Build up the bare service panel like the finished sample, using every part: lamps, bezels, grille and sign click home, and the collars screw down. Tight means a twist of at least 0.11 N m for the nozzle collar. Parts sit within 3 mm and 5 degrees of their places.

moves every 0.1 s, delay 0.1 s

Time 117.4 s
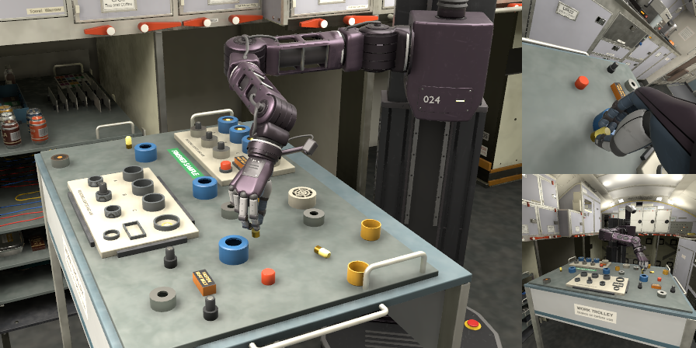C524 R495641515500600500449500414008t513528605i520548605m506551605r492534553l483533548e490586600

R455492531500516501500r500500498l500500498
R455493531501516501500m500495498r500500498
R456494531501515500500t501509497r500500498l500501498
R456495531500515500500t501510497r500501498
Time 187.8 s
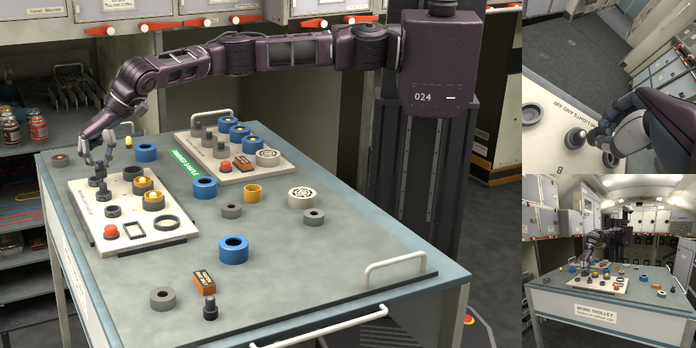C524 R414633564500600500404500471009t513527604i520547605m505549605r492536547l482535543e484589618

B474483500
B483488500
B492494500
hold
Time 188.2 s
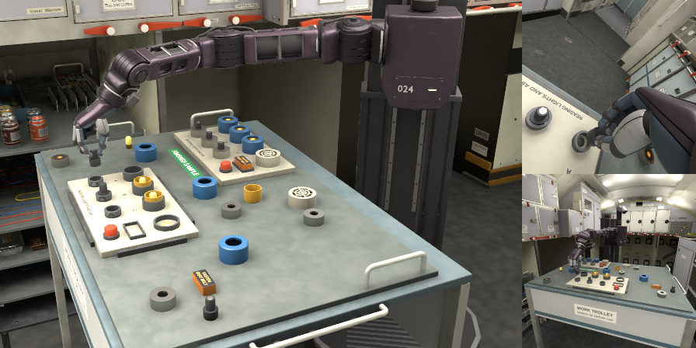C524 R408632577500600500404500471009t513527604i520547605m505549605r492536547l482535543e478589631

hold
hold
hold
R501513499503500503500
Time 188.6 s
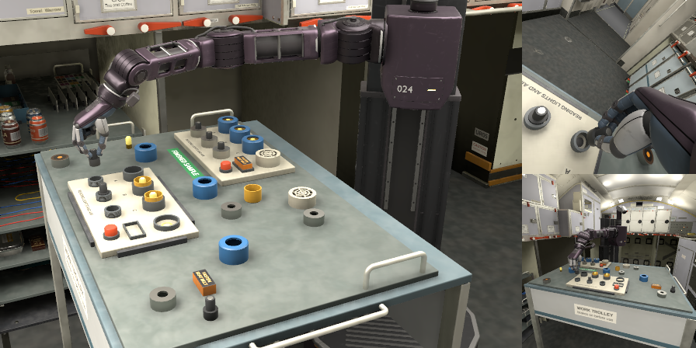C524 R408633576500600500404500471009t513527604i520547605m505549605r492536547l482535543e478589632

R502525496505500506500
R503522496505500505500
R502510498
R501503500
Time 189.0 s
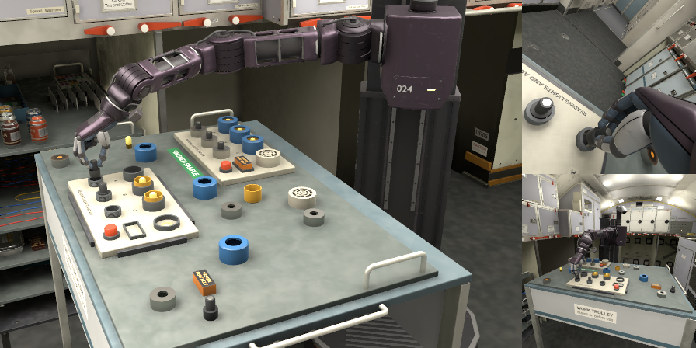C524 R408640576495600505404497471009t513527604i520547605m505549605r492536547l482535543e478591630

R501504500
R502508501
R502510501
R501506501
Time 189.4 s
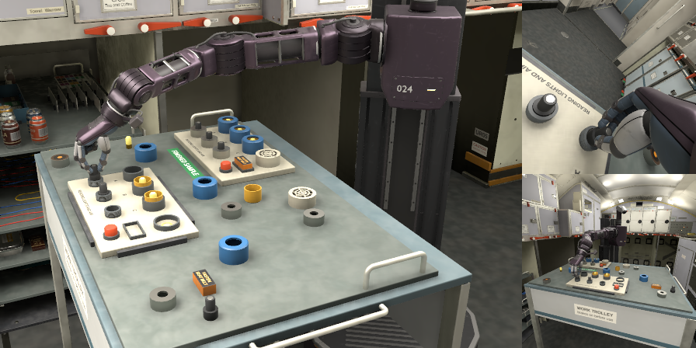C524 R408642576495600506404497471009t513527604i520547605m505549605r492536547l482535543e479592630

R501502500
hold
hold
Rt500506499i499498500m500497499
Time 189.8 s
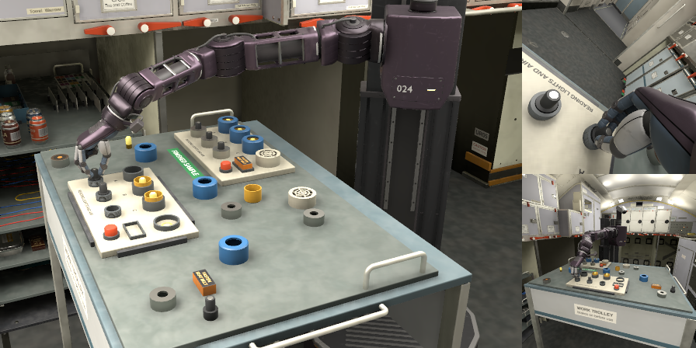C524 R408644576495600506404497471009t513527604i520547605m505549605r492536547l482535543e479592629

R501498501t500502500i500499500m500499500
Rt500499500i500501500m500501500
R501497501t500497500i500503500m500503500
R503488501t500495500i500505500m500505500
R506478504499500500500t500489500i500514500m500513500r500500503l500500502
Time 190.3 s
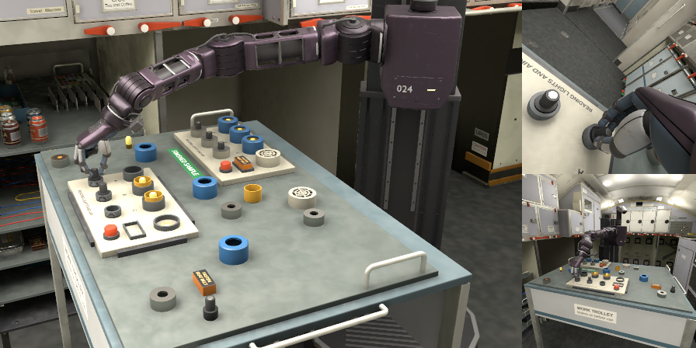C524 R408644576495600506404497471013t513525605i520549605m505551605r492536547l482535543e479592630

R517479516498502499500t500492500i500512500m500511500r500499503l500499503
R528488529498503498500m500507500r500499506l500498505
R537497538498504498500r500499504
R539503540498504498500r500500503l500500502
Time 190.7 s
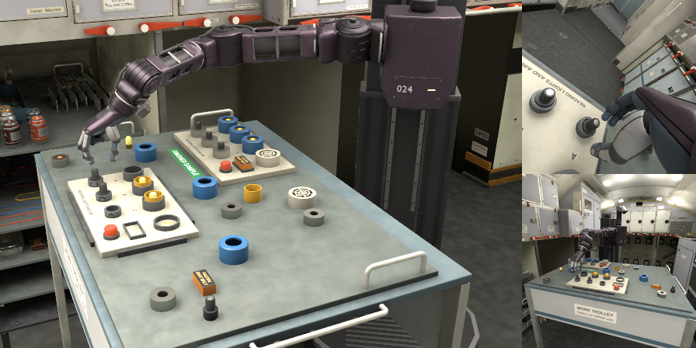C524 R413637581496600504404497474034t513516605i520562605m505563605r492535551l482533546e477588641

R538507537498503497500r500500502l501500501
R535510534498503497500l501500501
R528512527499503497500e508492530
R521513520499503497500r500500501l500500501e506497520
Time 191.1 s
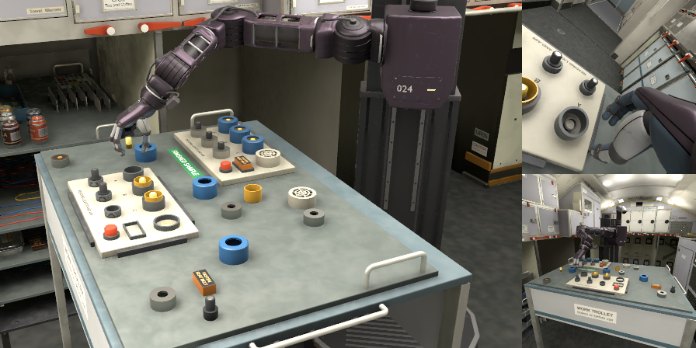C524 R427639596498600501402498478035t513515605i520563605m505563605r492534554l482533549e480580661

R512509510l500500501e503498509
hold
hold
hold
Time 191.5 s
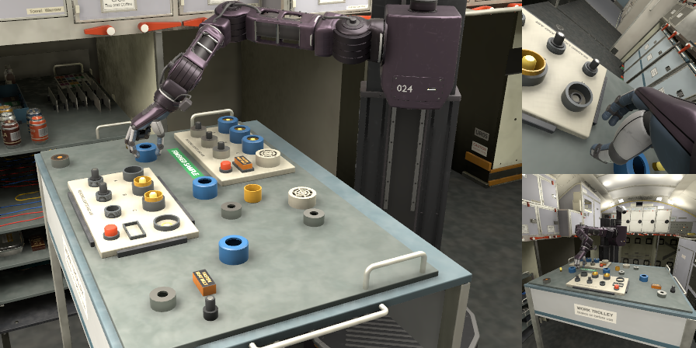C524 R433642601500600500402500481035t513515605i520563605m505563605r492534555l482533550e482579666

R501500500
hold
hold
R501500499
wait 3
B497498500
B488492500
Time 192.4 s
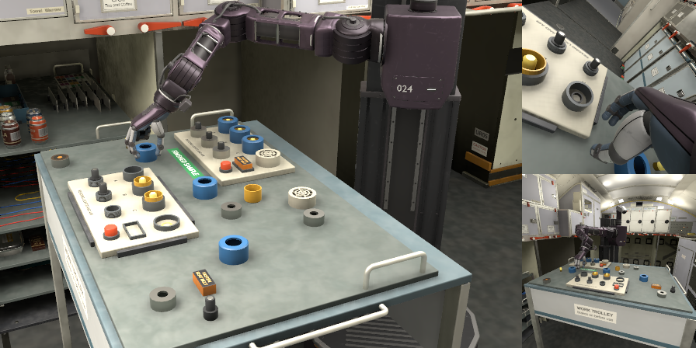C524 R433643601500600500402500481035t513515605i520563605m505563605r492534555l482533550e482579666

B476483500
B464475500
B456470500
B453467501
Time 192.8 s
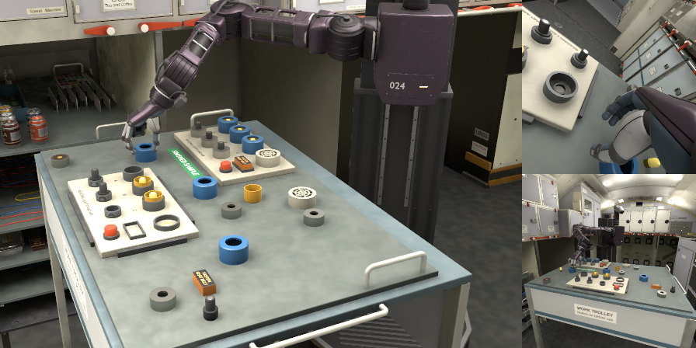C524 R428643610500600500402500481035t513515605i520563605m505563605r492534555l482533550e477579676

B454468501
B458471500
B467477500
B478484500
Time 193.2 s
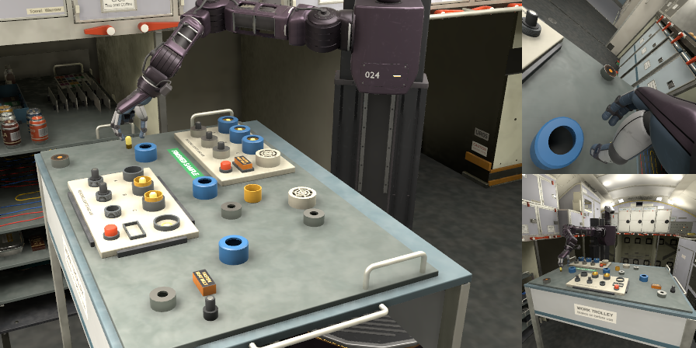C524 R417643633501600500402501480035t513515605i520563605m505563605r492534555l482533550e466579698

B490493500
hold
hold
hold
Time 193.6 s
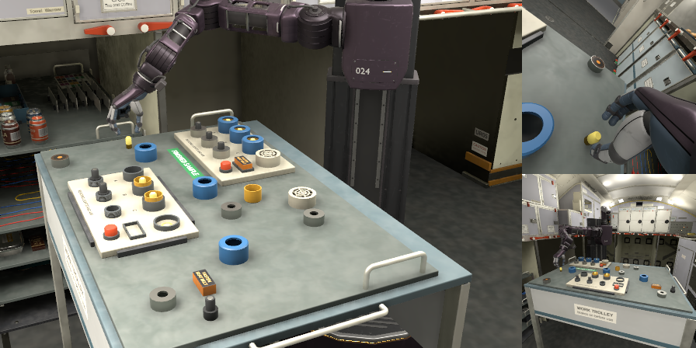C524 R414643639500600500402500480035t513515605i520563605m505563605r492534555l482533550e463579704

hold
hold
hold
hold
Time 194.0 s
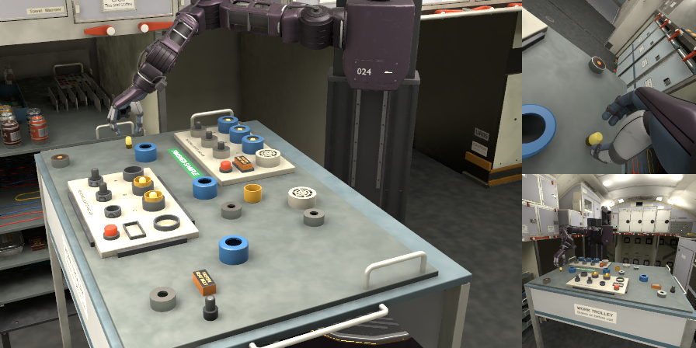C524 R414643639501600500402500480035t513515605i520563605m505563605r492534555l482533550e463579704

R501510501t500506500i500496500m500495500
R501520503i500495500
R501517503t500506500i500495500m500494500
R501507501500500501500t499505500i500495500m500494500
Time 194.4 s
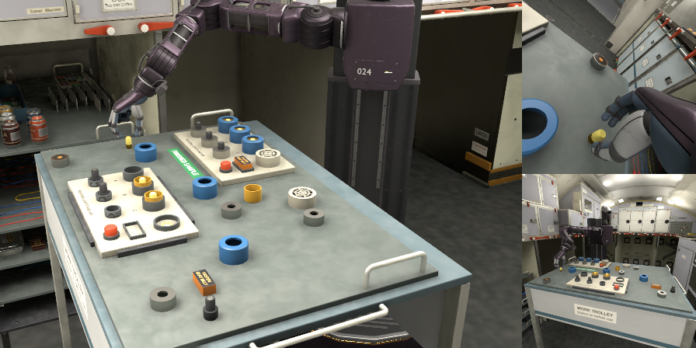C524 R414647639501600500402501480028t513519605i520559605m505559605r492534555l482533550e463579703

Rt499505500i500495500m500494500
Rt500505500i500495500m500494500
Rt500505500i500495500m500494500
Rt500505500i500495500m500494500
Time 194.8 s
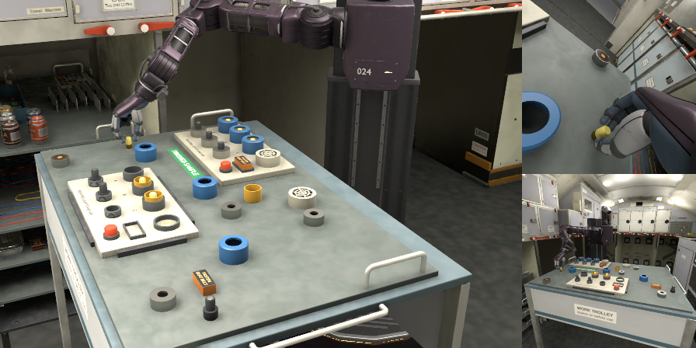C524 R414648640500600500402500480015t512525605i520553605m505552606r492534555l482533550e462580703

Ri500495500
Rt500501499i500495500m500500499
Rt500503499i500497500m500498499
R501498499t500509498i499498499m500495498
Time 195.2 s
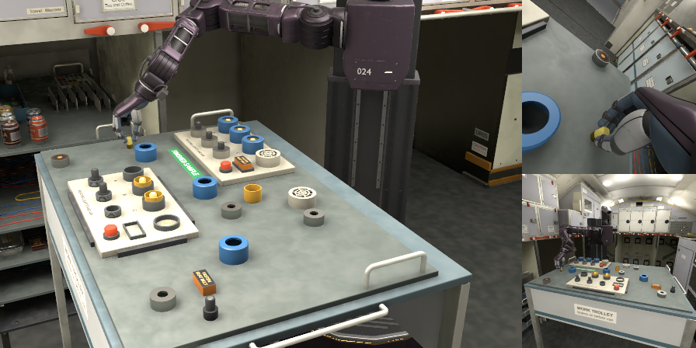C524 R414648640500600500402500480010t513527605i520548606m506549606r492534555l482533550e462580703

R501491497500498500500t501513496i499497498m499493497r500500497l500500498
R502483492500496500500l501500498
R506480480500492500500t501511497
R509480467500488500500i499495498r500500498l501501498
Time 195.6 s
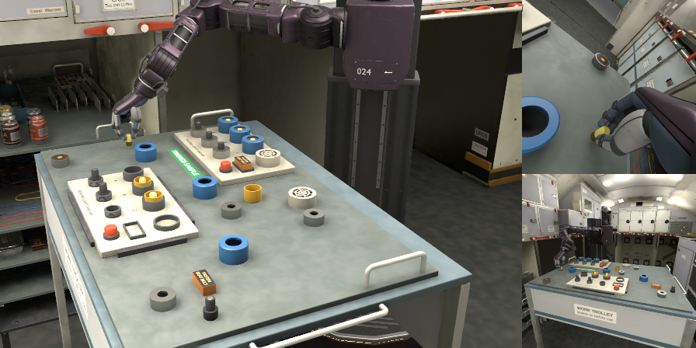C524 R414645639500600500402500478008t513528605i520549605m505549606r492534553l482533548e463579704

R512484456500485500500m500494498r500500498l500500498
R513487449500484500500
R513490447500483500500i499496499r500500498l500500498
R514492446500483500500
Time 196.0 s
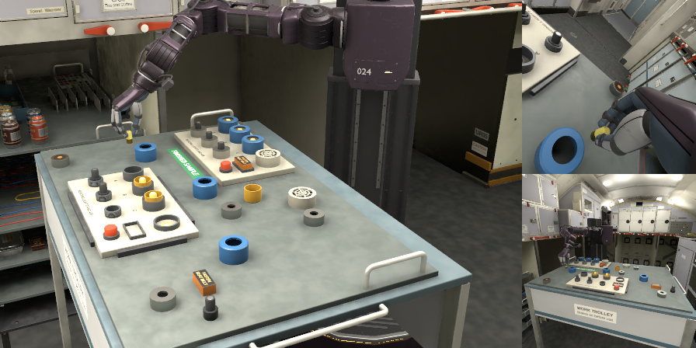C524 R418639623500600500408500460008t513528605i520548605m505549606r492534551l482533546e460582696

R514494446500483500500
R514496447500484500500t500510497r500501498l500501499
R513498450499484501500
R512500453499485501500
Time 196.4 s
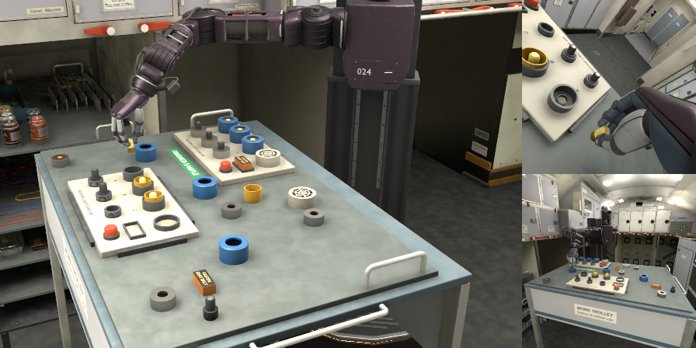C524 R423636602500600501420501440008t513528605i521549605m505549606r492534549l482534545e459587682

R510504462500486500500
R508506472500488500500
R505504485
hold
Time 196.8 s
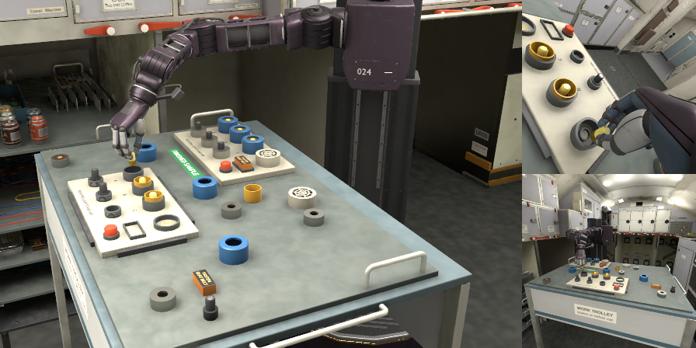C524 R427638586500600501433501426008t513528605i520549605m505549606r492535548l482534544e460591669

hold
hold
hold
R501500500
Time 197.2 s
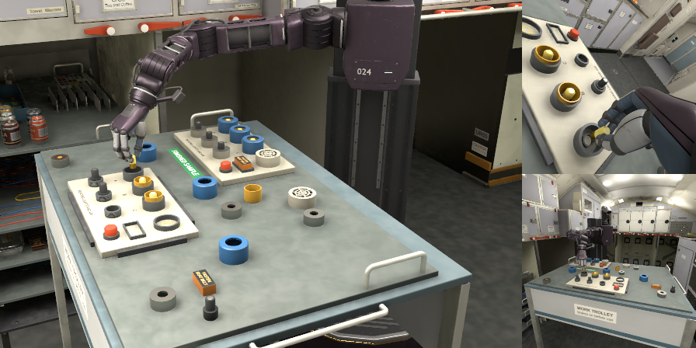C524 R427638585500600500434500425008t513528605i520549605m505549606r492535548l482534544e460592668

R501501500
R501505501499500502500
R502510502498499504500
R502511502
R502508501
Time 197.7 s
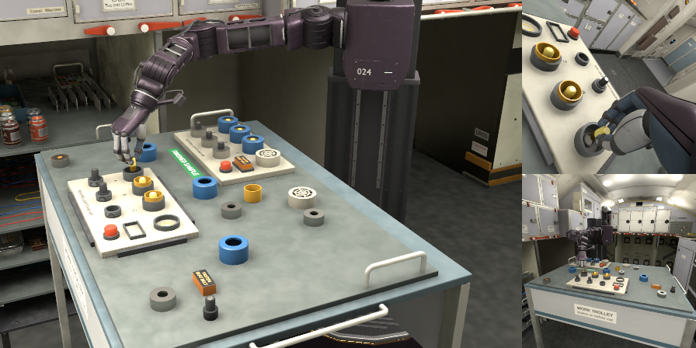C524 R427640585498600499434498425008t513528605i520549605m505549606r492535548l482534544e460592669

R501506500
R501505500
R501504500
R501503500
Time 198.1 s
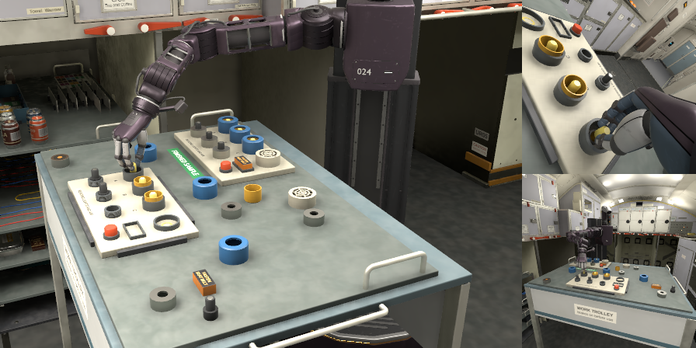C524 R427644585497600499435497424008t513528605i520549605m505549606r492535548l482534544e460593669

hold
hold
Rt499508498m500495498r500501499l500501499
R501500500t500503499i500499499m500498499r500500499l500500499
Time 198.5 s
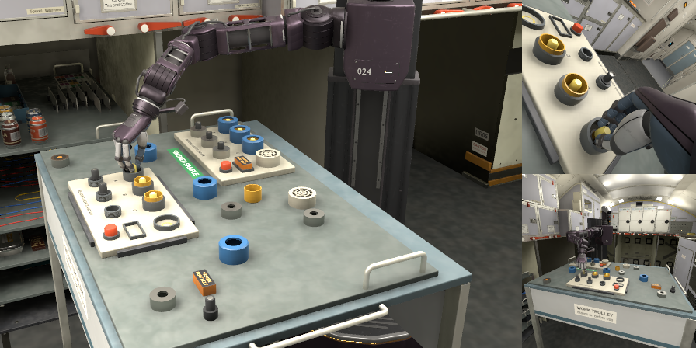C524 R427644585497600498435497424008t513528605i520548605m505549606r492535548l482534544e460593669

Rt500499500i500501500m500501500r500499500l500500501
R501499500t500497500i500504500m500503500r500500501l500499501
R501492500t500495500i500505500m500505500
R500486499t500491499i500510500m500511499r500499502l500500501
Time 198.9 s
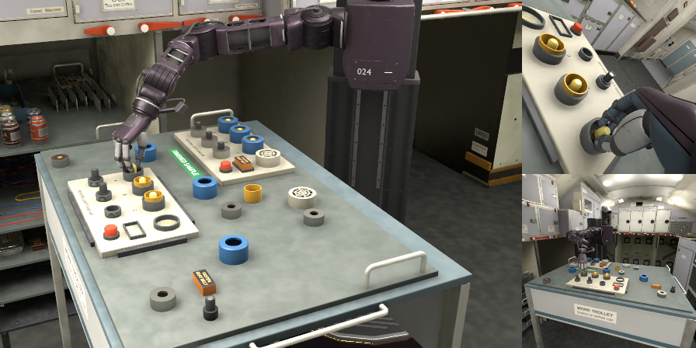C524 R427644585497600499435497424011t513527605i521550605m505550606r492535548l482534544e460593669

R495487493501501499500t500494499i500507500m500508499r500498503l500500503e501494489
R490494488501501497500i499504500m500504499r500499505e503499478
R491503489501500497500
R496512495t500501500r500500504l501499503
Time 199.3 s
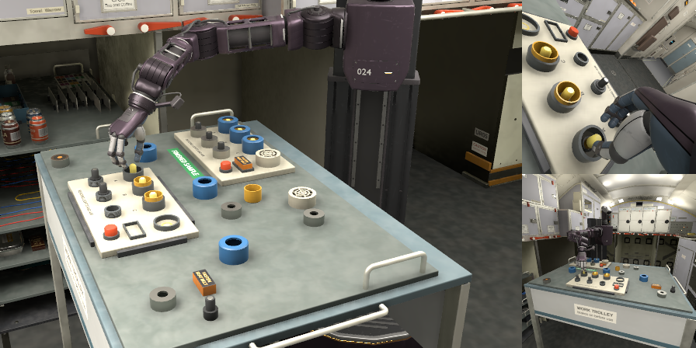C524 R425640582498600499434499425027t513519604i520559605m505559605r492533552l481534547e460592665

R499514499
R499518500
R498519499t501503501l500500501
hold
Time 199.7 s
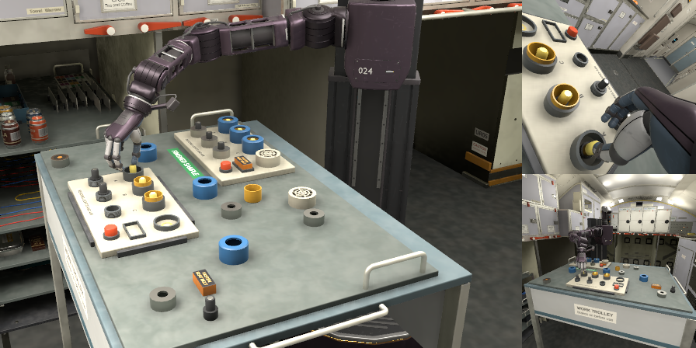C524 R424642581500600499435500424028t512518604i520559605m505559605r492533555l482533549e461593662

R498510499t502503501
R498500501t502504501
R495492504t503503501
R492487507
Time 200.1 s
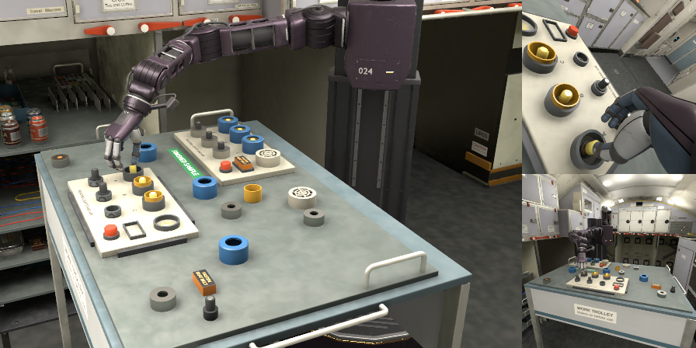C524 R424641581501600501435501424028t512518605i520559605m505559605r492533556l482533550e461593662

R495488506t500504500
Rt499500499
hold
hold
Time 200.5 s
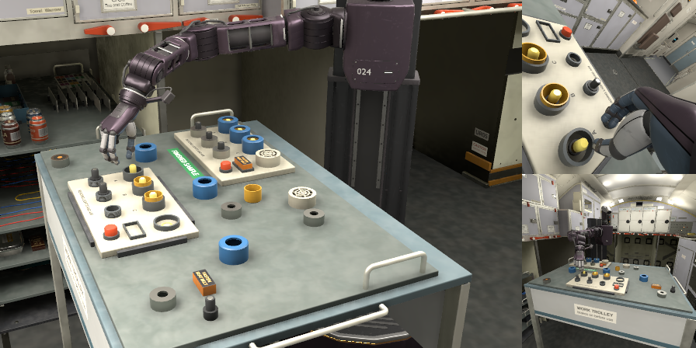C524 R422638583500600500435500424024t514522605i520559605m505559605r492533556l482533550e461592664

Rt499499500
R507497500500498500500t499487500i500512500m500512500
R518493497500493500500t500486500i500513500m500513500
R531492493500489500500
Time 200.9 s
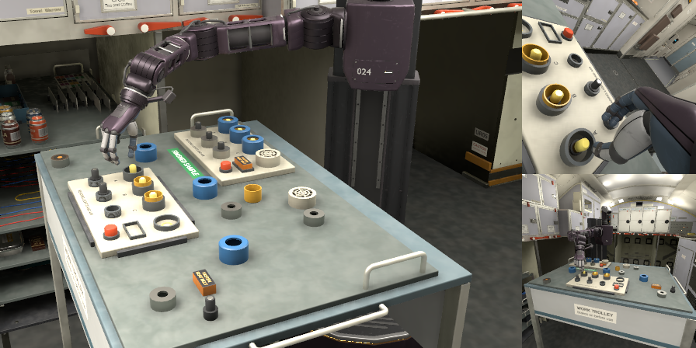C524 R423638583500600500436500423038t512515604i520565605m505565605r492533556l482533550e460591665

R543495490500486500500
R551499488500485500500
R555501488500485500500
R556501487500485500500
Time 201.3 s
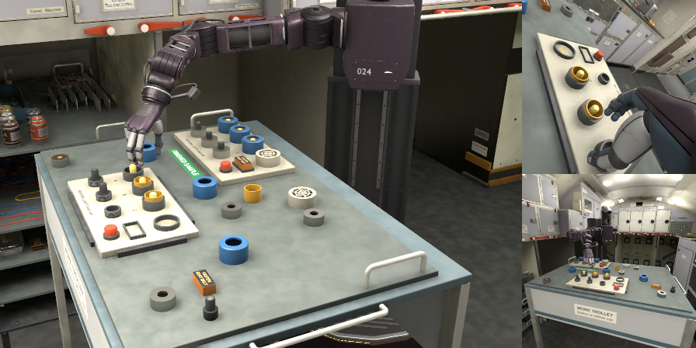C524 R440636579499600500452500413052t513507604i520571605m505572605r492533556l482533550e460591666

R556502487500485500500
R556504487500485499500e502500490
R556505487500485499500
R556505487500485499500
